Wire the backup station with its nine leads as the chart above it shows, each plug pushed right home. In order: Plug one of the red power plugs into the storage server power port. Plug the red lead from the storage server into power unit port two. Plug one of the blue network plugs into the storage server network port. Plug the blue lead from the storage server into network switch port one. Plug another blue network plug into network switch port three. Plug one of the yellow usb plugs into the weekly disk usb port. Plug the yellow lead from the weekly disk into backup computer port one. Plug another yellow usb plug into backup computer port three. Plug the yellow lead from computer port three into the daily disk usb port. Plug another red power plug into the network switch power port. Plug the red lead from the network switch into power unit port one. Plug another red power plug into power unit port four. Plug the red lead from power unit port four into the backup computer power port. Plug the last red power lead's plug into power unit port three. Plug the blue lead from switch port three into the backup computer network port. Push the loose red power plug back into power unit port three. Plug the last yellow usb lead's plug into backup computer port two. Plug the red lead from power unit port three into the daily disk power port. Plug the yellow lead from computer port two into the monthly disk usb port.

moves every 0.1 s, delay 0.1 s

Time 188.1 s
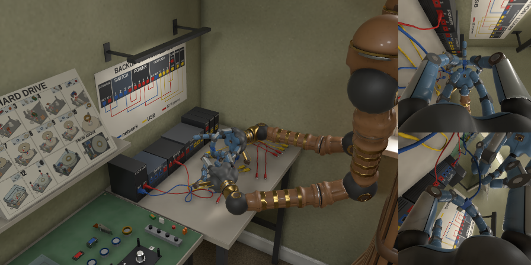C530 R508724605415500447500400500009t500486661i615500677m500515660r385500677e657710589 L509724582472500596432429480042t500531679i531500679m500469679r469500679e630702509

L505499507t500494500i495500500m500505500r505500500
L507500514500502499500t500494500r505500500
L508499520500503499500i495500500m500504500r505500500
L507499524500503499500t500497499i497500499m500503499r504500499
L506500525t500494497i492500496m500507497r509500496
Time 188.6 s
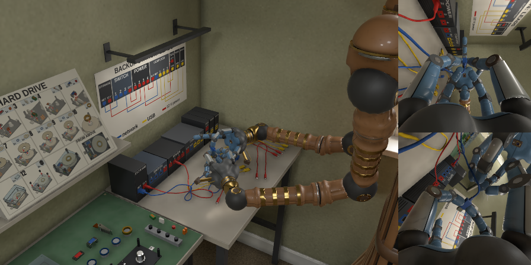C530 R508724605415500447500400500009t500486661i615500677m500515661r385500677e657710589 L512724591477500597431430484029t500524679i525500679m501475678r475500679e629702509

L504500521t500498499i499500499m499500500r502500499
L501499516t500501501i500500501m499500502r499500501e497498506
L500498510r497500502
L500498505501500500500m498498502
L501499502t500501500
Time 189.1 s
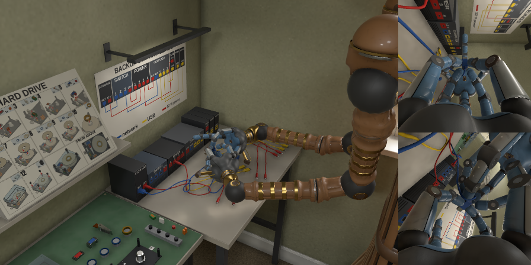C530 R508724605415500447500400500009t500486661i615500677m500515661r385500677e656709589 L512724599477500597430430484025t500523679i524500679m501478678r477500679e628701510

hold
Lm498497502
Lt500495500i495500500m499503501r505500500
Lm499504501
Lt500495500i495500500m500506500r505500500
Lt500495500i495500500m500505500r505500500
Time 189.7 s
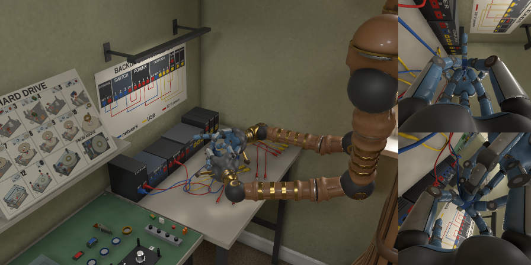C530 R508724605415500447500400500009t500486661i615500677m500515661r385500677e656709589 L512724600477500597430430484018t500520679i520500679m500481679r480500679e628701511

Lt500495500i495500500m500505500r505500500
Lt500499500i495500500m499506500r505500500
Li499500499m499501499r506500499
Lt500492496i490500495m499510494r509500495
hold
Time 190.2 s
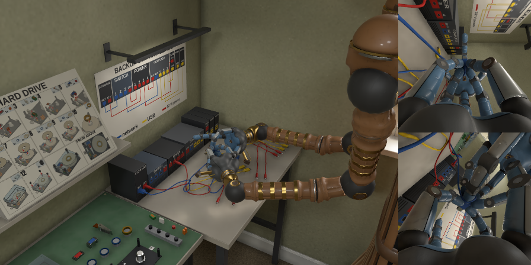C530 R508724605415500447500400500009t500486661i615500677m500515660r385500677e656709589 L513724599477500597430430484012t500518680i517500679m501486679r485500680e628701511

hold
Lt500492496i491500495m500508496r507500496
Lt500491496i490500495m500509496r508500496
Li489500494m500511495r510500495
Lt500490495i487500493m500512494r511500494
Lt500489494i487500493m500513493r512500493
Lt500488493i486500492m500514492r513500492
Li485500491m500515491r515500491
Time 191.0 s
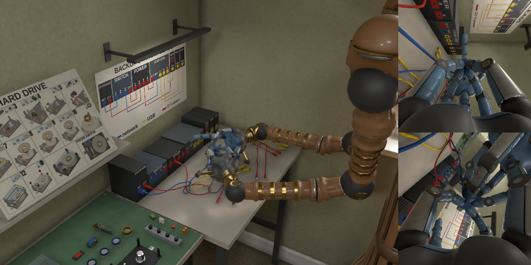C530 R508724605415500447500400500009t500486661i615500677m500515660r385500677e656709589 L512724599477500597430430483007t500515679i514500678m500488678r487500678e628701511

Lt500487493i484500491m500516491r516500491
hold
Li486499492m500517490r517500490
Rt500506496m500489493 Lt500489494i485499491m500518489r518500489
Rt500500501m500499500 Lt500488493i484499490m500519488r519500488
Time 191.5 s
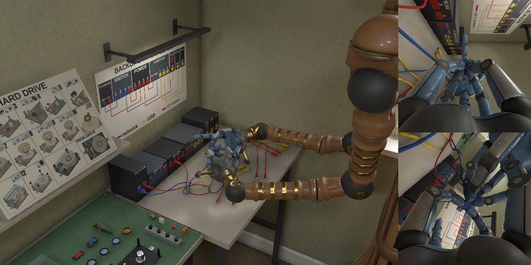C530 R508724605415500447500400500009t500486661i615500677m500515661r385500677e657709589 L512724599477500597431430483003t500511678i511501677m500488678r487500678e628701511

Rt500499500m500501500 Li483499489m500520487r520500487
Rt500498500m500502500 Lt500488492i482499488m500521486r521499486
Rt500497499m501502499 Lt500488492i480500487m500522485r522498485
Rt500497500m501502500 Li481500488m500521486r521498486
Rt500494501i513500494m501506501r487500494 Lt500491494i485500491m500517489r518498489
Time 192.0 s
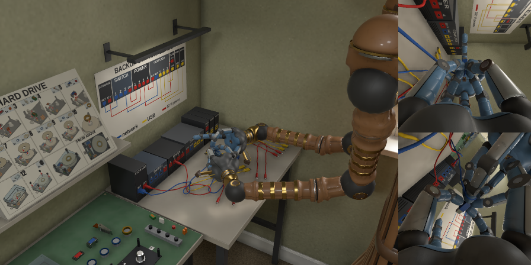C530 R508724605415500447500400500016t500482660i615500677m500518661r385500677e657709589 L513724600477500597430430483001t500510677i511500677m500489678r487502678e628701511

Rt500494502i517500491m500507502r483500491
Ri517500490r483500490
Ri515500490m500503501r484500489 Lt500491495
Ri512500491r486500490
Ri513500490 Lt500490494i484500490m500519488r519498488
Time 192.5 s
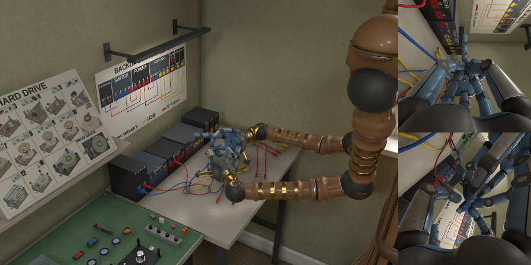C530 R508724605415500447500400500028t500477662i633500669m500524663r361500663e657709589 L513724599477500597430430483001t500510677i511500677m500489678r487502678e628701511

R504499499i513500489r494500495 Lt500488493i481500488m500521486r521498486
R508499502i516500487 Lt500486491i479500486m500523484r524498484
R514498506500500499500t500499500i517501486r498500498 L498499498498500502500i478500485m500525483r525498483
R520496511500501497500i515501486 L494500494496498505500
R523491515498502493500i510501489 L487501489492496509500t500488493i481500488m500522486r522498486
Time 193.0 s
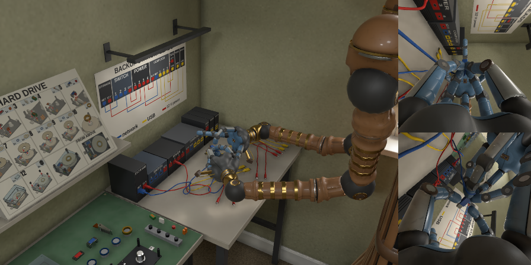C530 R514724608414502448498400500029t500476662i647500656m500524663r355500658e659710585 L511724599476502597433427485001t500510677i511500677m500489678r487502678e628701510

R524484517495504487500i501500499 L480502482487495514500t500491494i485500491m500517489r518498489
R521481517491507482500i497500504 L475502478484493518500
R514480514487510479500 L473502475482492521500t500489493i482500489m500520487r520498487
R509480511483511477500i497500503 L473503476481492521500t500487492i480500487m500522485r523498485e499502496
R507482508479512478500 L472503476481492521500t500485491i478500485m500525483r525498483e499501497
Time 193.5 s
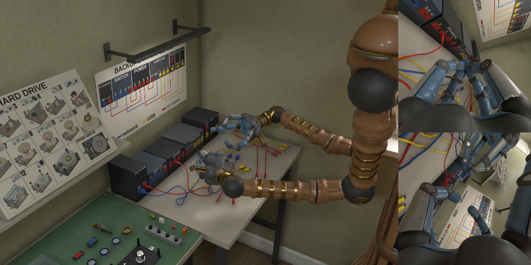C530 R523715617412523459466409524029t500476662i646500657m500524663r354500658e661711575 L497727587460520589463407505001t500510677i511500677m500489678r487502678e627703506

R506484507477514479500 L472503476481491522500e500502496
R505485506475515480500 L472504476481491522500e500502496
R505485506475516482500 L473505476481492521500e499502496
R505485506476517483500 L473506477482492521500
R505486505476518484500 L472509480482491521500
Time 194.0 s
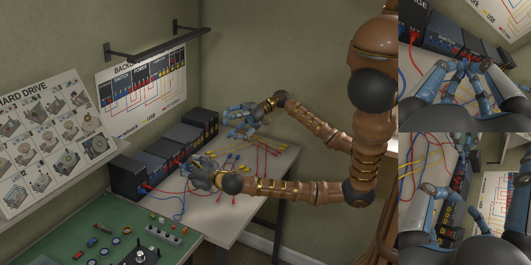C530 R526708622413539470453449572029t500476662i644500659m500524663r354500658e661711575 L480730574437528573500407537001t500510677i511500677m500489678r487502678e626705503

R505488505475520484500 L473512482483491520500
R505489506475521485500 L474517486484492518500
R505491506476522486500 L475521491485493517500
R505493506475524487500 L478521495488495514500
R505494505475526488500 L482519497492496509500
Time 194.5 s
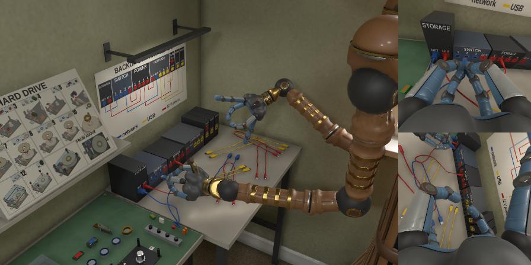C530 R529703626417553484483503599029t500476662i644500660m500524663r354500658e660711578 L464739567420523556523426563001t500510677i511499677m500489678r487502678e618708493

R506494505476527489500 L487516499495497506500
R506496506476528491500 L494511501497498503500
R505497507477528492500 L498506501t500489493i482501489m500521487r521498487
R505498506479526493500 Lt500491494i485501491m500518489r518498489
R505499505483523495500
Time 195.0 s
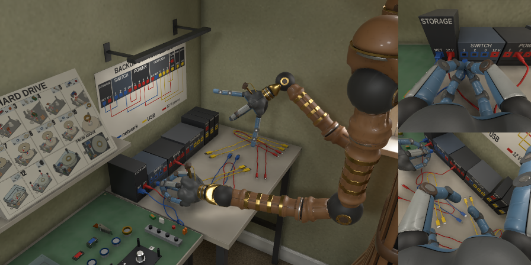C530 R532702630423564500537545581029t500476662i644500660m500524663r354500658e659711580 L460744567417521552525431568001t500510677i511500677m500489678r487502678e612710489

R503499503488517497500
R502499501493510498500
R501499500497504499500 Lt500490494
R501499499
hold
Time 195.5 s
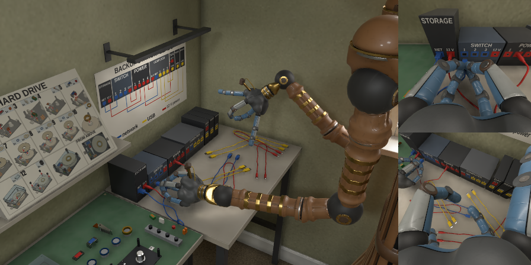C530 R533702632426567505552553567029t500476662i644500660m500524663r354500658e659711581 L460744567417521552525431568001t500510677i511500677m500489678r487502678e612710490

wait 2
L498497500498502503500
L495495501496503505500
L495495500496502504500
L496497500497502503500
L498498500
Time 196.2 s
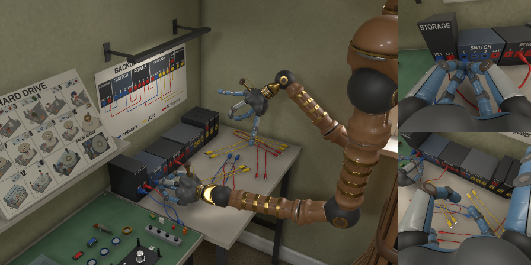C530 R533702632426567505552553567029t500476662i644500660m500524663r354500658e659711581 L458743568418519553531436570001t500510677i511500677m500489678r487502678e608710485

hold
hold
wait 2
L500499500
L500499501
L499499502
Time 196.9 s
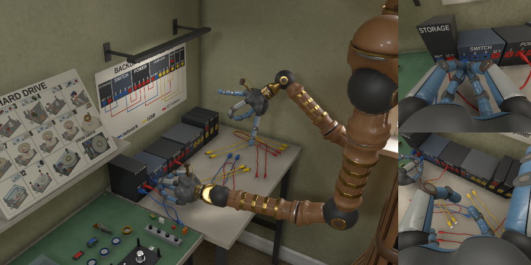C530 R533702632426567505552553567029t500476662i644500660m500524663r354500658e659711581 L457743568418519554532437571001t500510677i511500677m500489678r487502678e607710485

L498499502
L497500502
L497500503t500489493i482500489m501520487r520498487
L496500503t500487492i480500487m501523485r523498485
L496500503t500485491i477500485m500525483r525498483
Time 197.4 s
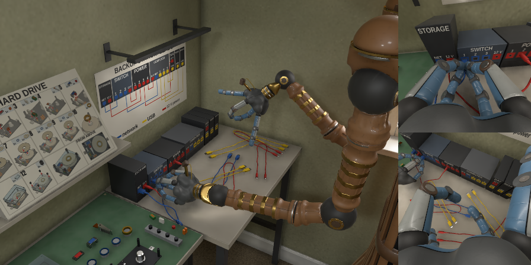C530 R533702632426567505552553567029t500476662i644500660m500524663r354500658e659711581 L456743569418519554532437571001t500510677i511500677m500489678r488502678e605711485

L496500504
L495500504
L494499504500500500500
L495499503
L501500500
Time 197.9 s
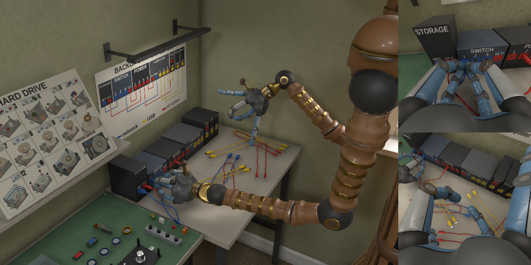C530 R533701631426567505552553567029t500476662i644500660m500524663r354500658e659711581 L454743570418520554531437571001t500509677i511499677m499488679r487501678e602710485

hold
Lt500486491
L500499501
hold
hold
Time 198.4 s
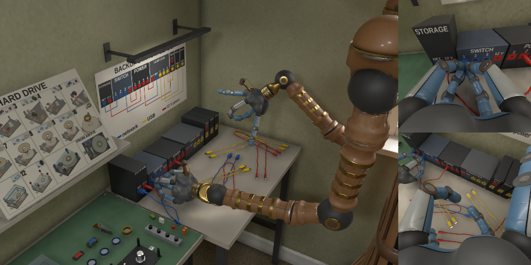C530 R533702632426567505552553567029t500476662i644500660m500524663r354500658e659711581 L454743570418519554532437571001t500509677i511499677m499488679r487501678e603711485

L501500499500500500500
hold
hold
L501499500
L501499499500500500500
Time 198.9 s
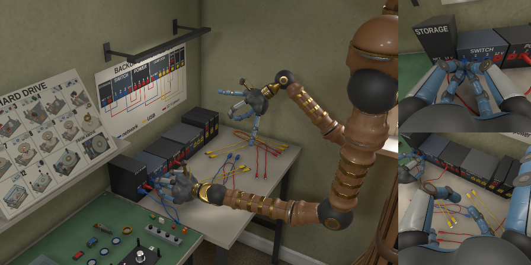C530 R533702632426567505552553567029t500476662i644500660m500524663r354500658e659711581 L454743570418519553532437571001t500509677i511499677m499488679r487501678e603711484

hold
hold
hold
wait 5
R503497498504497499500i502500498m500499500 Lt500488492i480501487m501524484r523499485
R505495497508492498500t500502499i500500499m500496498r502500502 Lt500497496i491501493m501511491r511499491
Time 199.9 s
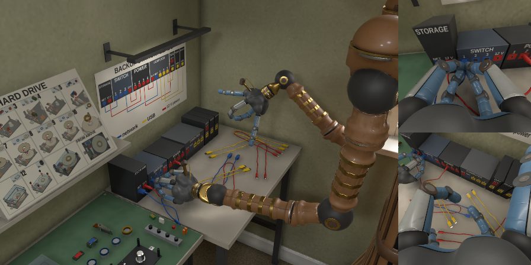C530 R533701632426567505551551569029t500476662i644500660m500524663r354500658e659711581 L454743570418519553532437571001t500509677i511499677m499488679r487501678e603711484

R508491496514486496500t500501500i502500498m500499500r500501500 Lt500509501i506501500m501496498r496499498
R511488495519481494500t500503499i501500499m500496498r503500503 L502499499t500513502i512501502m501489500r490499500
R513486494524476492500t500501501i505500496m500501501r499500499 L504497498t500514503m501487502r489498502
R514485493527473491500t500501499i504500496m500498499r500499500 L506495497m500487503
R514484493527471491500t500499501i505500496m500502501r499500499 L510491494t500503501m500490502r496500501
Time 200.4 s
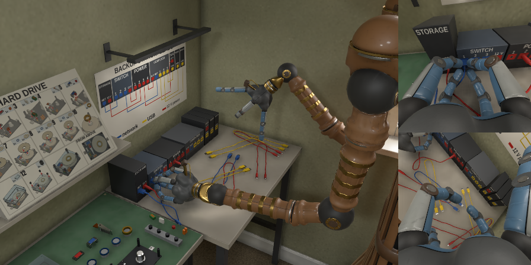C530 R539695629432573506521512597024t500478662i644500660m500522662r356500659e657710587 L455742570418519553532437571025t500524679i522500679m500478678r478500679e605710485

R513486494527469491500i502500498m500501501r497500497 L514486491t500502500i504500500m500491501r497500500
R511487495526468491500 L519480490502501499500t500507500i509500500m500487500r492500500
R510489496525468490500r497500497e493493533 L523477489504501497500m500493500
R509494497524468490500r497500497e495492532 L526477493508502493500m500498500
R507500499523468490500 L528479498513504488500m500502500
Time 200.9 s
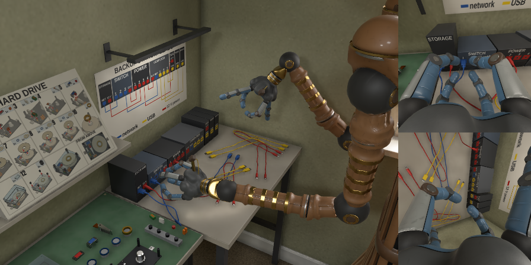C530 R545689627442581507460465584026t500477663i646500658m500522663r357500660e654707600 L466732565420520556529431566045t500531679i530500679m500466679r470500679e621708492

R504508500521469489500 L529484504520507482500m500503500
R502516501518472489500 L530489508525508477500
R498527504513478489500 L532492511527509474500
R494538507509485488500 L533494513527510473500
R489547510505492487500e497496512 L533494514527510472500
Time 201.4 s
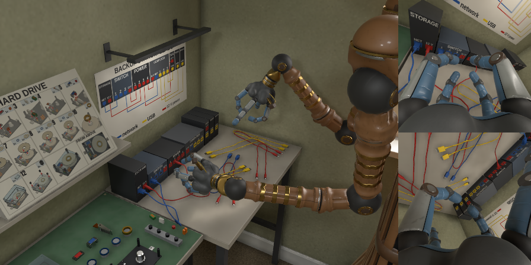C530 R545702629458590508419458542026t500477663i646500658m500523663r357500660e653706606 L485726571439521577498403525042t500531679i531500679m500469679r469500679e630705497

R485552512502498488500e494494515 L533494514527511471500
R482555515501500489500e491494515 L533495513526511470500
R480554516501501490500e487492516 L532497513524512470500
R482547514501501492500e486491516 L529498512521511473500
R484538512501501494500e486492514 L524498510518510477500
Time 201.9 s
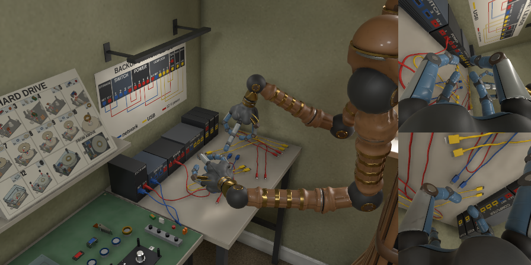C530 R536733638478597510411476539026t500477663i646500658m500523663r357500660e648701615 L503724579464508593447416487042t500531679i531500679m500469679r469500679e631704500

R488527508501501496500e489493510 L518499507513508484500
R493517504501501498500e492495507 L512499504509505490500
R497507501e496498503 L506499501505503495500
hold
hold
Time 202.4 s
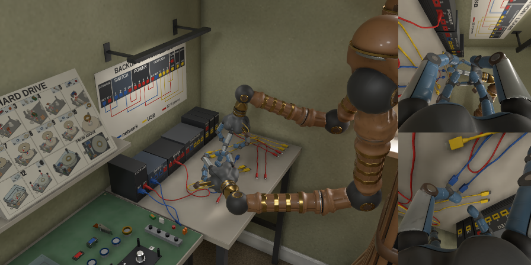C530 R532742641483598511411480540026t500477663i646500658m500523663r357500660e644699618 L509724581473500596432429480042t500531679i531500679m500469679r469500679e630705500

hold
R500504500498500499500
R499509500496500497500
R499514501493500494500
R499519500491500493500
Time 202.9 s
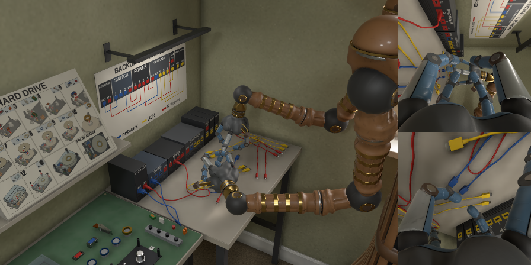C530 R532746641488599505410487541026t500477663i646500658m500523663r357500660e641697621 L509724581473500596432429481042t500531679i531500679m500469679r469500679e630705500

R499522500491500493500
R500522500493500494500
R500519500496500497500 L501499499
R500514499498500499500
R501511498r496500496
